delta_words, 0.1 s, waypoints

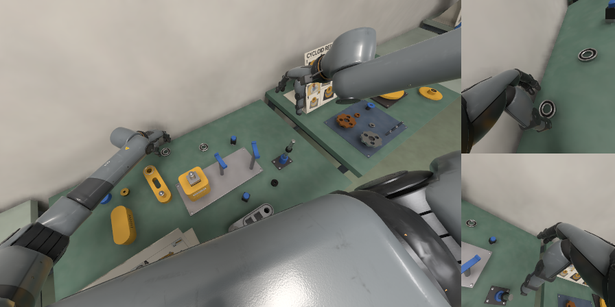R 196 372 442, 0 100 0, -34 0 94, 96, tips 17 -13 122, 29 106 123, 6 107 125, -13 40 67. L -325 656 442, 1 100 0, -22 0 -97, 68, tips 17 -5 124, 27 -89 125, 6 -89 125, -13 -40 66. Base. Camera 713, 0 85 52, 100 0 0

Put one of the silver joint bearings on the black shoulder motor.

R left 1 near 1t500500500r500500500 L right 1 down 10 away 4 tipaway 0t500499500i500500500m500500500r500500500 B500500500
